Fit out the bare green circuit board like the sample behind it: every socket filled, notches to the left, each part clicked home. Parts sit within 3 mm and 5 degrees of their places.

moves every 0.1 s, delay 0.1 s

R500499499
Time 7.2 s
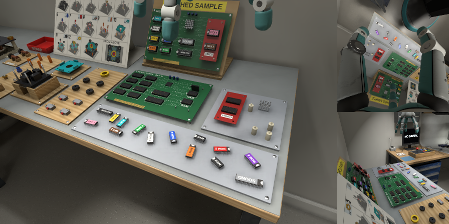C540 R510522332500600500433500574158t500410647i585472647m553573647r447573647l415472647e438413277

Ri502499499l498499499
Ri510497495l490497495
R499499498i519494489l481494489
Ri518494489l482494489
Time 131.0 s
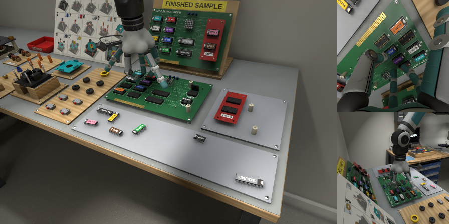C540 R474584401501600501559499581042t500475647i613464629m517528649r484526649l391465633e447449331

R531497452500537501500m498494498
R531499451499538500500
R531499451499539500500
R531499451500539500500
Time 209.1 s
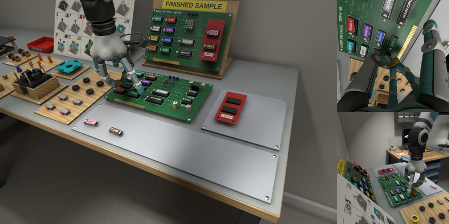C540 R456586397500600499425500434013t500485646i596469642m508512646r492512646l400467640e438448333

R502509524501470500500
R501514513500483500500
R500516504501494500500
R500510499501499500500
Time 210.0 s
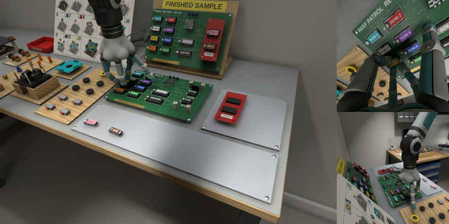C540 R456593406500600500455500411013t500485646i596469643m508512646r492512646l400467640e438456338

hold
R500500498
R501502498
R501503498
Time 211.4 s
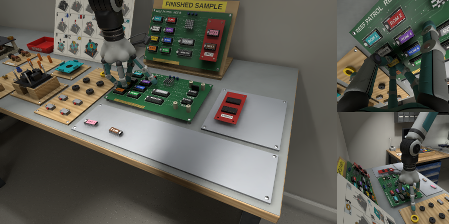C540 R457595406500600500455500411013t500485646i596469643m508512646r492512646l400467640e439458339

hold
R500499498
hold
hold
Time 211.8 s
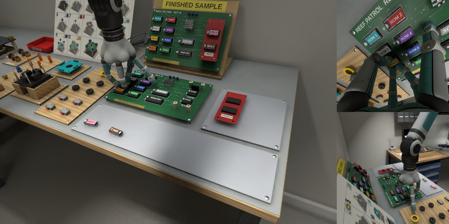C540 R457595406500600500455500411013t500485646i596469643m508512646r492512646l400467640e439458339

hold
Rt500505498m500497499r501497499
Rt500501500m500499500r501500500
R500500499t500499500m500501500r500501500
Rm500501500r499501500
Rt500499499m501501500
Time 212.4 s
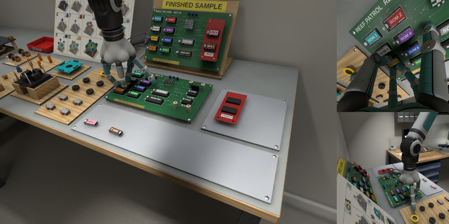C540 R457595406500600500455500411015t500483647i596469643m509513646r492512646l400467640e439458339

Rr498501500
Rt500499499m501501499r497502500
Rr497503501
R500498498t500499500r497503501
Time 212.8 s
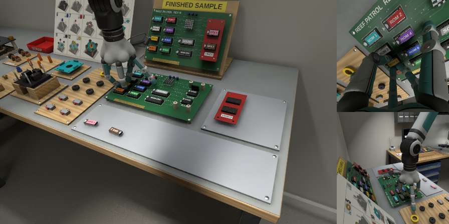C540 R457596406500600500455500411017t500482646i596469643m510514646r491513645l400467640e439458339

R500496498i505498497m501501501l496499497
R500493499i509497493r500501500l494498495
R500491499i512496491m501501501l495499496
R500493499t500499500l490497492
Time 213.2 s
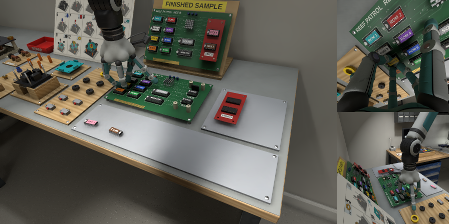C540 R457595406500600500455500411021t500482646i601467639m511515646r489515646l399467639e439457339

R500496498
Ri504499497
Ri504499496
R500499499l496499497
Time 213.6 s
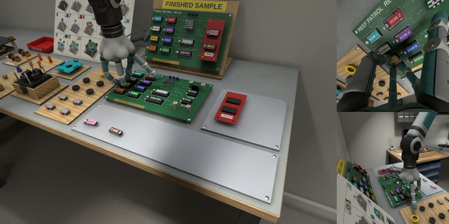C540 R457593406500600500455500411022t500481646i608465633m511515646r489516646l390464632e439456338

Ri504499496
Ri502499498
hold
hold
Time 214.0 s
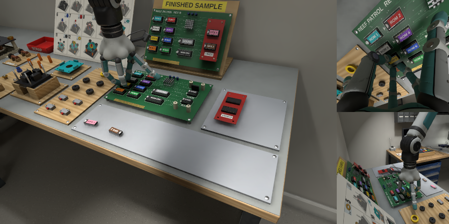C540 R457593406500600500455500411022t500481646i608465634m511515646r489516646l387464629e439456338

R501499501t500503500i505499495m498498500r501498500
R502499504t500504500m498497500r502497500
R503499505t500504500m498497500
R503499505t500499500m500499500r499500500
R501500503t500501499i503499497m499498499r500499499l502501502
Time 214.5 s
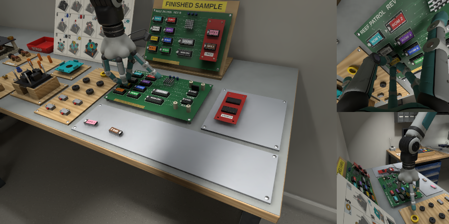C540 R458593408500600500455500411015t500485646i608465633m509513646r491513646l387464629e439458339

R500500501t500501500i504498496m499499500r500500501l499500500
R500502499t500501500r500501500l500499500
R500504499i503499497m499499500r501500500l502500502
R501506499t500501499i501500499r501499499l503501503
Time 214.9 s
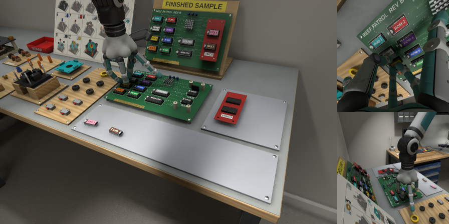C540 R458594409500600500455500411014t500485646i609464632m508511646r490513646l387463629e439459339

R501509499r501499500l503501503
R501512500t500501500i501500499l502501502
R501515501
hold
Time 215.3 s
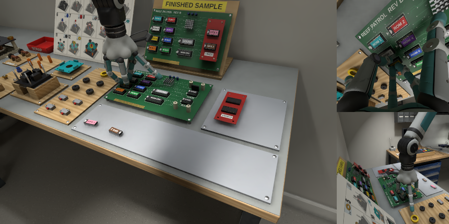C540 R458594409500600499455499411011t500486645i607465635m507511645r491511645l390464632e439460340

Ri502499498
R501513500l501500501
hold
hold
R502501500t500497501m503505503r496503503
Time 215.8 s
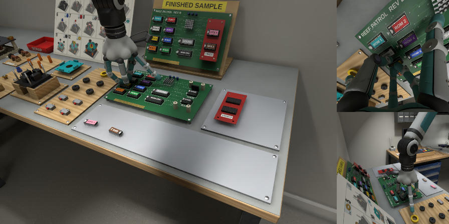C540 R458595409500600499455499411009t500486646i606466636m506508643r493512643l391464633e439461340

R504489499501501500500t500485502i505499496m510515504r490512504l498500498
R514474494501508500500t500472501i506498495m518525503r483522503l496499497
R526465486501516499500t500471500i507498494m518525501r483522501
R540475478500524499500i504499496
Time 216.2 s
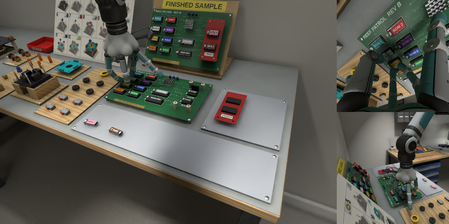C540 R462588408500600500448500415048t500466647i609464632m518525647r482526647l390464632e442453336

R550490474500531500500r494508499l498499498
R556499474500534500500t500498500i502499498
R556500474500535500500i504499496
R556499473500535500500i504499496
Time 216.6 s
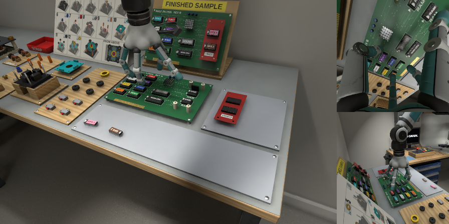C540 R484584397500600500415500447077t500453647i611464631m527537647r473537647l387463629e453451329

R556498472500534500500i502499498
R556499473500534499500i502499498
R555499473499534499500
R554499474499533500500i501500499
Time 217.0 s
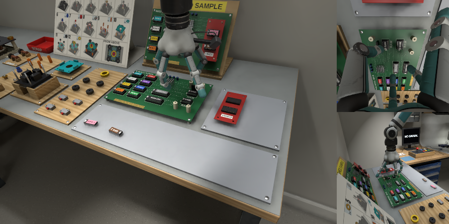C540 R508584385500600500400500497077t500454647i613463629m528538647r473538646l387463629e465453323

R551500475500531500500
R544501478500526499500
R537501482500519499500
R528502486500511499500
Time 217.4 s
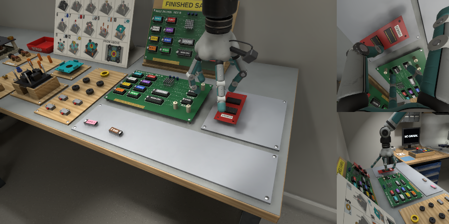C540 R527584375499600500407499536077t500454647i613464629m528538647r473538646l387463629e472456319

R520502490
R510502494500501500500
hold
hold
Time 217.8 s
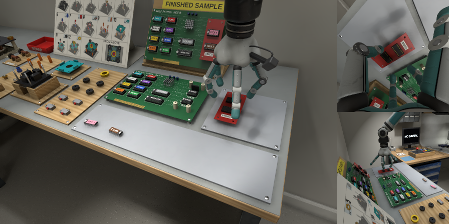C540 R536586371500600500411500546077t500454647i613464629m528538647r473538646l387463629e477459316

hold
hold
hold
R500505499
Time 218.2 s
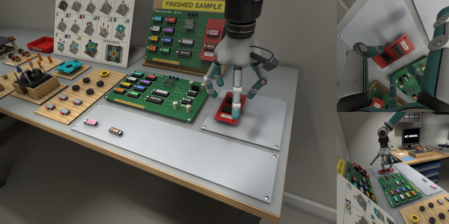C540 R536586371500600500411500546077t500454647i613464629m528538647r473538646l387463629e477459317

R499513499
R499521499
R500524499
R500519498
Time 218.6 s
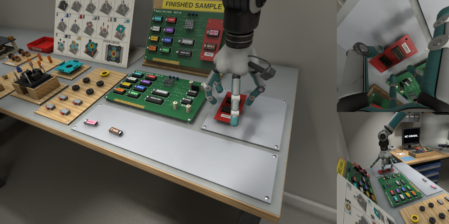C540 R536594371500600500411500546077t500454647i613464629m528538647r473538646l387463629e479465318

R500512498
R499506498
hold
R500499499
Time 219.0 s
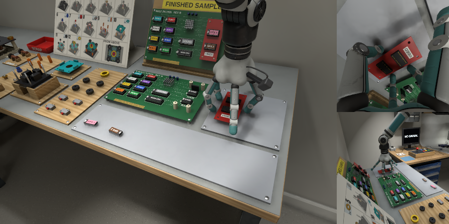C540 R536598371500600500411500546077t500454647i613464629m528538647r473538646l387463629e479467319

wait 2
Rt500502500m498498500r501499500
Rt500505500m496496500r503496500
Rt500505500m496495500
Rt500505500m497495500r503496500
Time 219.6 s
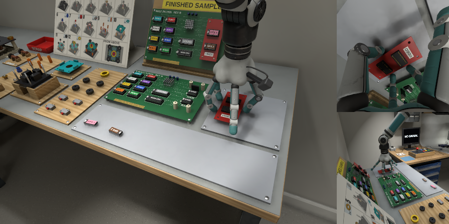C540 R536598371500600500411500546069t500458647i613464629m525534647r475535646l387463629e479467319

Rt500505500m497495500r503496500
Rt500505500m497495500r503496500
Rt500500499m499499500r503496500
Rt500504498i499500501m498497498r501498499
Rt500510497i496501504m495493497r503495498l503501503
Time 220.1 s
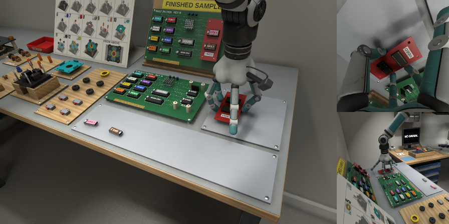C540 R536598371500600500411500546062t500460647i613464629m523531647r477532647l387463629e479467319

Rt500515496i494502505m493490496r505492497l506502505
R500497499t500515495i493502506m494490496r506491496l506502505
R500489499i494502505m495489496r505490496l506502505
R497479500i494502505l506502505
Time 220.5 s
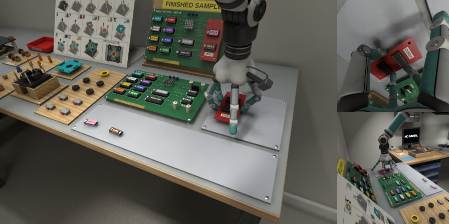C540 R536597371500600500411500546059t500462646i608465634m521531646r479532646l393465634e479467319

R485471505i494502505r504490497l506502505
R471471512i494502504m496488496l506502504
R457481519500499500500
R450493523r503490497l503501502
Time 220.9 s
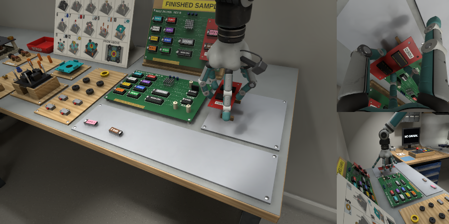C540 R529587374500600500411500546059t500462646i601467639m521531646r479531646l399467639e474458319

R453502522i496501502l505502503
R462507517i495501503l505502503
R477511509
R491512502i496501502m497488496r503490497l503501501
